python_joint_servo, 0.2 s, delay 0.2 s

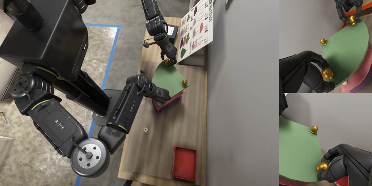R joints 92 37 -108 118 44 -72 93, 503 -87 266, 0 0 -100, 100 1 0, 20, tips 13 24 104, 20 56 105, 5 57 105, -8 35 47, -18 35 43. L joints 97 47 -115 114 58 -44 51, 509 122 264, -2 1 -100, -86 52 2, 39, tips 12 -14 104, 20 -65 105, 5 -65 105, -9 -34 55, -19 -33 48. Torso joints 925. Base. Camera 491 -308 941, -14 32 -94, 98 17 -8
right.servo_j([1.602, 0.653, -1.885, 2.058, 0.772, -1.254, 1.614])
right.gripper.move(0.020)
right.move_thumb(0.013, 0.024, 0.104)
right.move_index(0.020, 0.056, 0.105)
right.move_middle(0.005, 0.057, 0.105)
right.move_ring(-0.008, 0.035, 0.047)
right.move_little(-0.018, 0.035, 0.043)
left.servo_j([1.701, 0.829, -2.001, 1.994, 1.007, -0.766, 0.897])
left.gripper.move(0.039)
left.move_thumb(0.012, -0.014, 0.104)
left.move_index(0.020, -0.065, 0.105)
left.move_middle(0.005, -0.065, 0.105)
left.move_ring(-0.009, -0.034, 0.055)
left.move_little(-0.019, -0.033, 0.048)
torso.move(0.925)
base.move(0.000, 0.000, 0.000)

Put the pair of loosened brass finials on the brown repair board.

right.servo_j([1.596, 0.653, -1.890, 2.052, 0.764, -1.249, 1.617])
right.gripper.move(0.005)
right.move_thumb(0.014, 0.035, 0.101)
right.move_index(0.019, 0.051, 0.104)
right.move_middle(0.005, 0.053, 0.104)
left.servo_j([1.564, 0.810, -1.826, 1.667, 1.991, -0.800, -0.788])
left.move_thumb(0.012, -0.013, 0.104)
left.move_ring(-0.009, -0.034, 0.056)
left.move_little(-0.018, -0.033, 0.049)
torso.move(0.929)
